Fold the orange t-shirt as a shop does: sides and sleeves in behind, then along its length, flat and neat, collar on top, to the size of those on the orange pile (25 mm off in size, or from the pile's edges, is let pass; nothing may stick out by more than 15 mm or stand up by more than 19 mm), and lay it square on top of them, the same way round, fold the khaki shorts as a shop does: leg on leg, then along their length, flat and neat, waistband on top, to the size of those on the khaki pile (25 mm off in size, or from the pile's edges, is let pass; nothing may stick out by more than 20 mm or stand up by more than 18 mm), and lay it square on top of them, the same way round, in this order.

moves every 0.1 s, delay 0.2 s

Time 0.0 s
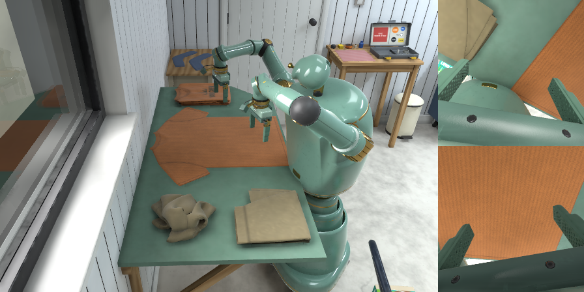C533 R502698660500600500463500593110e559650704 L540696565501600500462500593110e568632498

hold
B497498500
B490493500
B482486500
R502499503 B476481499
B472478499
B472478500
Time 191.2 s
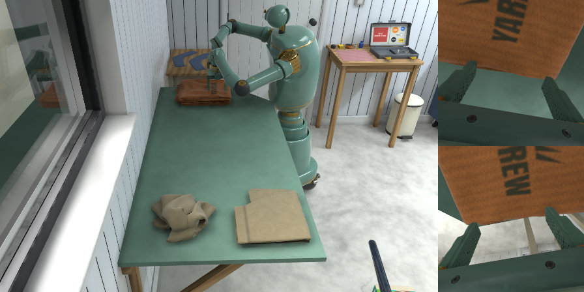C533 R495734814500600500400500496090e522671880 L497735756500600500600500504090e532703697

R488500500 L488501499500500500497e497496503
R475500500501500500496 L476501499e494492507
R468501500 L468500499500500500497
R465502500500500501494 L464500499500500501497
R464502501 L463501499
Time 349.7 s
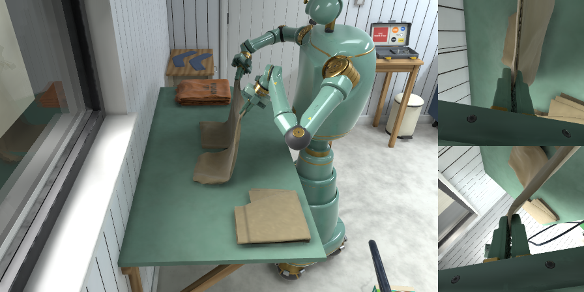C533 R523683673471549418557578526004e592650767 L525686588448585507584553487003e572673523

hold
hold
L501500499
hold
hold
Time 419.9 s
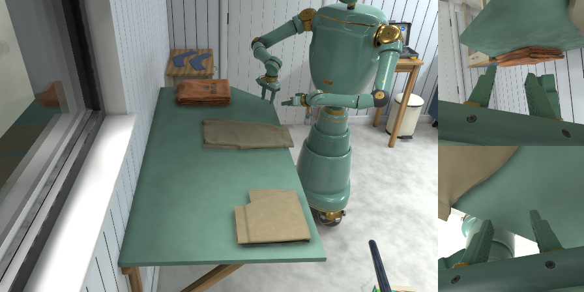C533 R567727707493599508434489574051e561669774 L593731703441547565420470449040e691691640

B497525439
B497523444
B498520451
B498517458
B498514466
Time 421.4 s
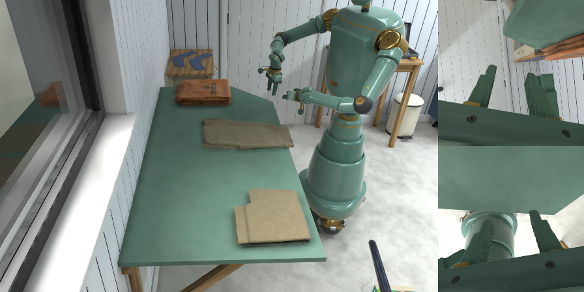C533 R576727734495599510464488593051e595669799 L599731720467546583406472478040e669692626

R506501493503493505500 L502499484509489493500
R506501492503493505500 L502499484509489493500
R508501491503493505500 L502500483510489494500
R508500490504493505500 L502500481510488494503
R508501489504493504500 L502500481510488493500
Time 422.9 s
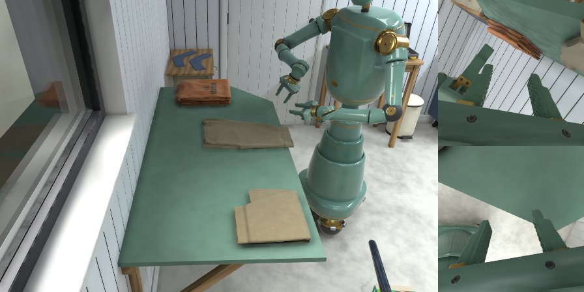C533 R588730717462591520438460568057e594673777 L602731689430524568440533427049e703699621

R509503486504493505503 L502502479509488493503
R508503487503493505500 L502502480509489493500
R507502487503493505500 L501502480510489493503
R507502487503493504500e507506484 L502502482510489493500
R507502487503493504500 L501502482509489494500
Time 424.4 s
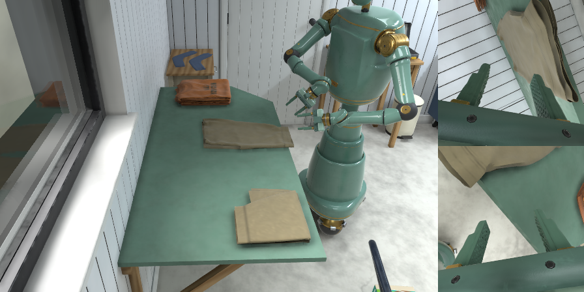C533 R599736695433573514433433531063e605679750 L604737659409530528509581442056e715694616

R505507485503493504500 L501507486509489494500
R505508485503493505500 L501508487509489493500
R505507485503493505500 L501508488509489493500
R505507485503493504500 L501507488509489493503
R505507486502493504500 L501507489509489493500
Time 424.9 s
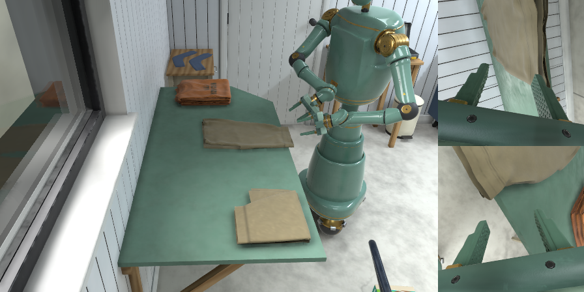C533 R602740686425566510436425519063e611681741 L605741651408537515529587461059e716693615

R504507487502493504503 L501506490509490493500
R504506489503493504500 L501506492509490493500
R503505490503493504500 L501506493509489493500
R502503491503493504500e508504496 L501505494509489493500
R502502493503493504500e507506499 L501504495508490494503
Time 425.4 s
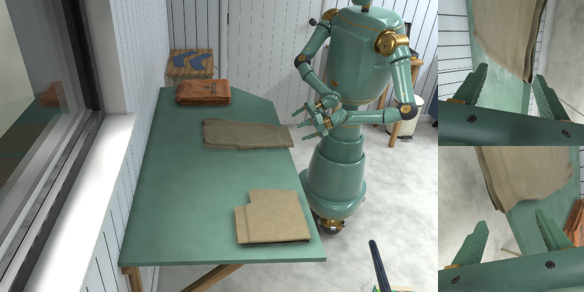C533 R604744679420560504441420508066e617681734 L605744646411546505545588482062e714693614

R501501497 L501502498505494496500
R500500499500498501500 L501500500
hold
hold
hold
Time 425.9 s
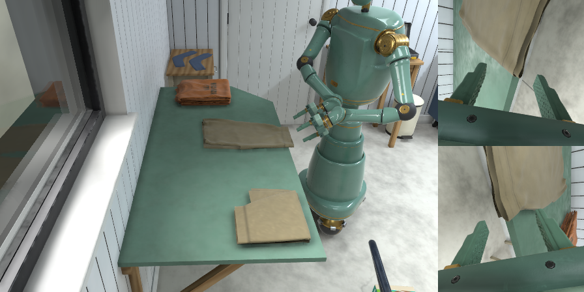C533 R605745676416555498445416498066e620682733 L606746643416555498555584502065e713694615

hold
R498503500 L498504501
R495508500e504505502 L495509501
R492511501e505508504 L492513501
R491513501e506509504 L491514502
R490514501e506508503 L491515502
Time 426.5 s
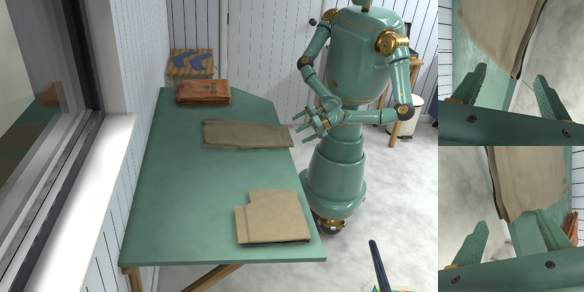C533 R603748675416554498446416498066e621683734 L604749643416555498555584501065e712695616

R490514501500500500500e505505501 L492516502
R491513500 L492516502
R492512500499500500500 L492514502
R493510500e505505501 L494511501
R495507500e505506502 L496509501
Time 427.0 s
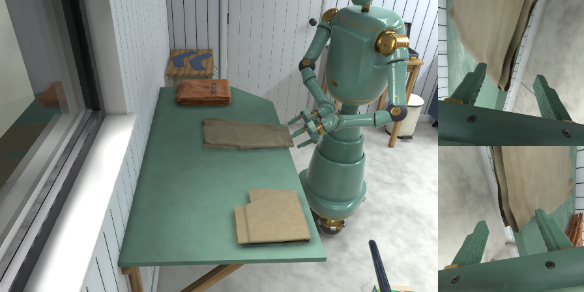C533 R597755676416554498446416498066e624686734 L599758644416555498555584501065e708699621

R497504500 L498505501
hold
hold
hold
R498503501 L499501500
R496506501 L497503500500500501500
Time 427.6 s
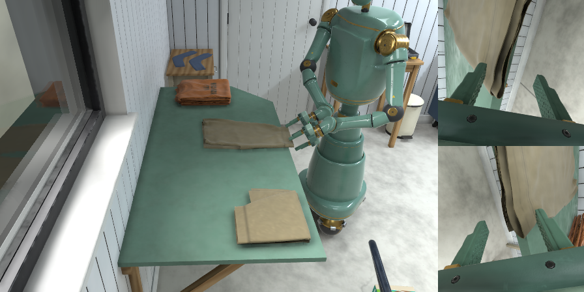C533 R595758676416554498446416499066e626688735 L598761645416555498555584501065e705701624

R495508501 L495504500
R494508501 L496504499
R494506500e505504501 L496503500
R495504500501500499493e504504502 L496502500500499500493
R496502501 L496500500
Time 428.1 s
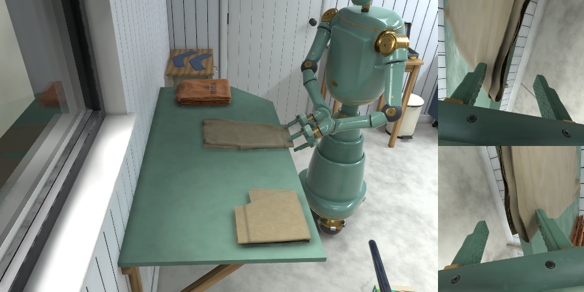C533 R593761676416554498446416499066e627688734 L596763645416554498554584501065e704702626

R497499501500500500493 L497499500500500500493
R497498500 L498498500
R497498500500500500493 L498498500500500500493
R497497500 L497497500
R497497501500500500494 L497497500500500499494
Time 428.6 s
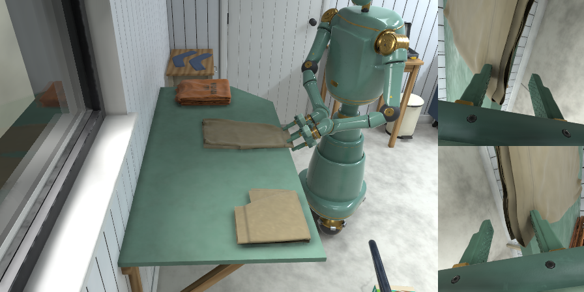C533 R591762676416555499445416498052e628689734 L594763644416554498554584502051e702702626

R497496500 L497496500
R498496500500500500493 L498496500500500500493
R497495500 L498495500
R498495500500500500490 L498495500500500500493
R498496500500500500490 L498495500
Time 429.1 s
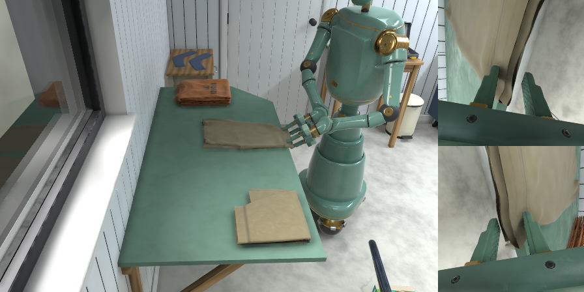C533 R589760676416554499446416498032e626689735 L592761644416554498554584502032e701701625

R499497501500500499494 L499496500500500500494
R499496501 L499496501
R499496500500500500491 L499496501500500500490
R499497500500500500491 L499497500500500500490
R500498500 L499498500500500500497
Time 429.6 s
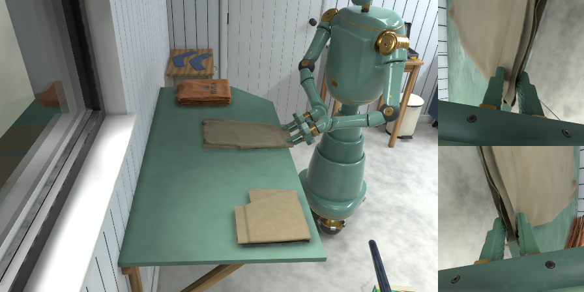C533 R588758676416555498445416498018e624688736 L592759644416554498554584502019e700701624

R500498500 L499498500
R500498500500500500497 L500499500
R500498500500500500497 L500499500
L500499500
hold
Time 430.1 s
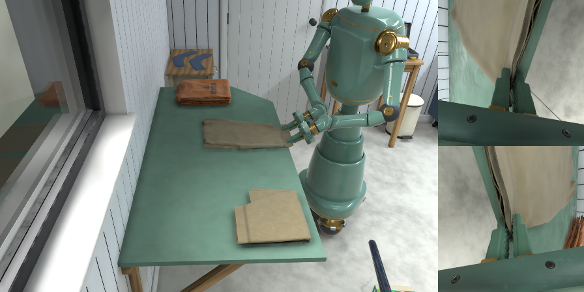C533 R588757676416555498445416498007e623688737 L591758644416554498554584502006e700700623

L500499500500500500507
L500499500500500500490
R500499501
hold
hold
hold
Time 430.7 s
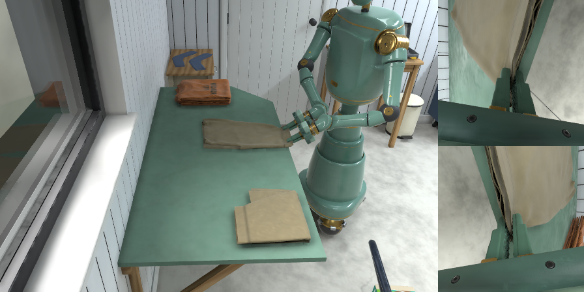C533 R588756676416555498445416498007e622687737 L591757644416554498554584502005e700700623

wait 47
R500497500500500499500 L500496500500500498500
R499493499499500497500 L499493500500500496500
R498489499499500496500 L499490501500501496500
R498487499500500496500 L498488501500501496500
R497485500500500497500 L498485501500500496500
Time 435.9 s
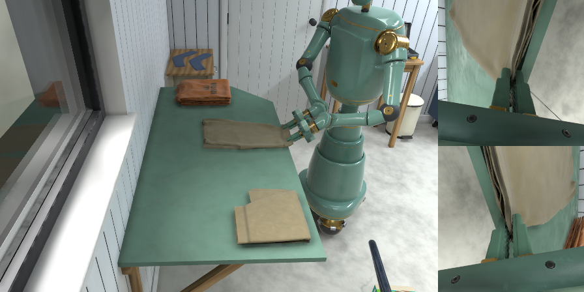C533 R588754676418557498443418499007e621687738 L591756644418557498557582502005e699699621

R497483500500501497500 L497483501500500495500
R496481500500501495500e485490505 L496480501500500494500
R495478500500500493500e482487507 L495477500500500493500
R494473500500500492500 L494473500500501492500
R493470500500500492500 L494470501500501491500
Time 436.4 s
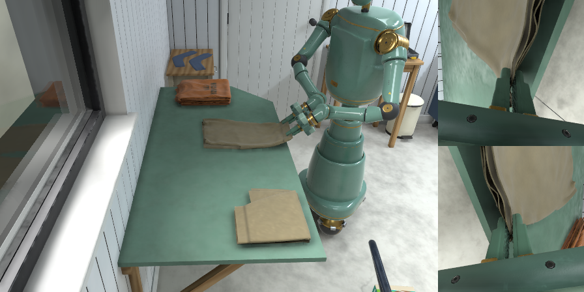C533 R586745675423564498436423499007e614683741 L589746644423564498564577502005e694694615

R492469500501500492500 L494469501500500491500
R493470500501500492500 L494470501500500492500
R495475500500500492500 L494474501500500492500
R496480501500500493500e490488504 L496480501500500492500
R498489501 L498489501
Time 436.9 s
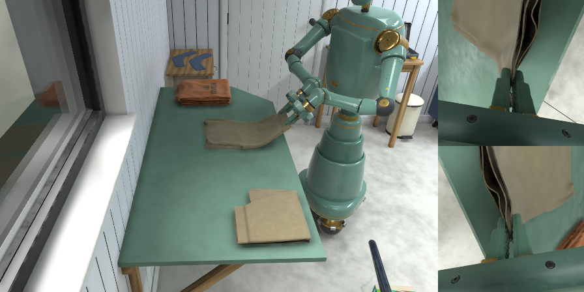C533 R582730675434575498425434498007e605677746 L585731644434575498575566501005e685686610

R499496500500501499500 L500496500
hold
hold
hold
hold
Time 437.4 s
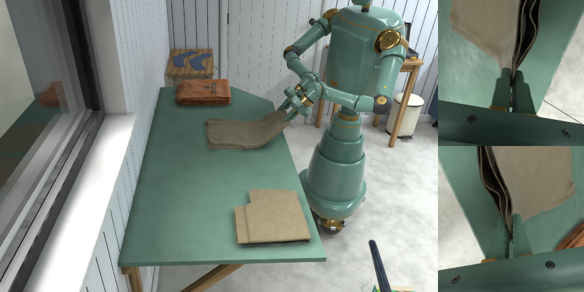C533 R581726675438579499421438499007e602673746 L584727644438579498579562502005e680683609

R498490500500500496500 L498490500500500495500
R495480500500500491500 L495480500500500491500
R492474501500500490500 L493474501501500489500
R491470501500500490500 L492470501501500489500
R492466500500499490500 L492466500500500490500
R492464500501499490500 L492464500500501490500
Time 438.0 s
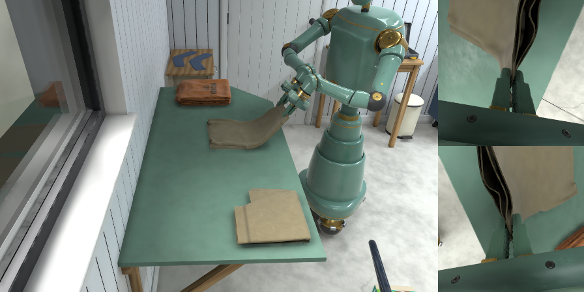C533 R578717675448585499415448499007e600670748 L582718644449586499586551502005e674679609

R492464501501500490500 L493463500500500489500
R493464501501500490500 L494463501500500489500
R495464501500500490500 L496464501500500490500
R497465500500500490500 L498465500500500490500
R499467500501500492500 L499466500500500492500
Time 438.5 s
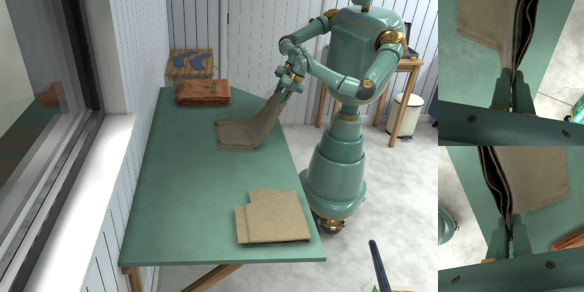C533 R574698675465594499406465497007e595659747 L577699644466594499594534502005e659666610

R500468500501500494500 L499468500500500493500
R500468500500501494500 L500469501501500494500
R500468501500501494500 L501468501500500494500
R500469501500500495500 L501468501500500494500
R501469500500500495500 L501469501500500495500
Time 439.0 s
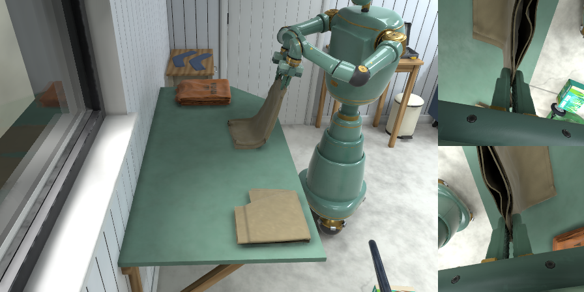C533 R573680675479598499402479498007e592646745 L576681644479598500598521503005e649650612

R501470500501500494500 L501470500500500495500
R501471500501500494500 L501470500500500494500
R501471500500500495500 L502471500500500494500
R502472501500500495500 L502472501500500495500
R503472501500500496500 L503472501500500496500
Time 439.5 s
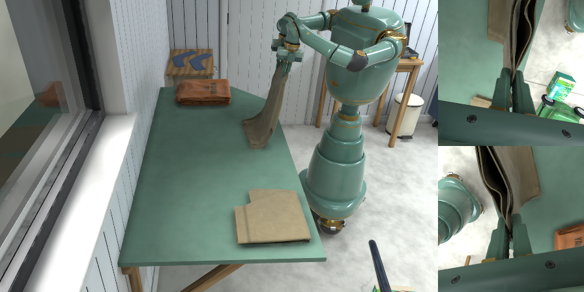C533 R573665675489599500401489497007e592632743 L576666644488599500599512502005e644635615

R504472500500501498500 L504472500500501497500
R505472500500501498500 L505472500500501498500
R507472500 L507472500500500498500
R508472501500500498500 L508472501500500498500
R509473501 L508473501500501498500
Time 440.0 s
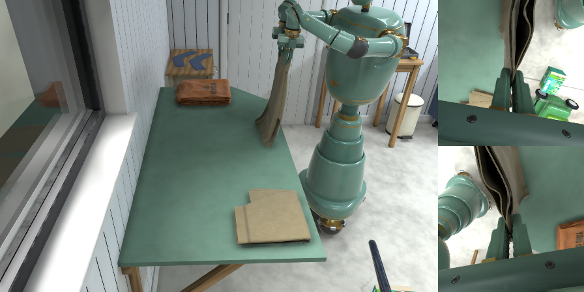C533 R575650675495600500400495498007e595620741 L578651644495600500600505502005e643622618

R509476500500501498500 L508476500500501498500
R508479500501501498500 L508479500500500498500
R507482500500500498500 L507483500500500498500e505481504
R506487500500500498500 L506487500500501498500e504483504
R503493501 L504492501
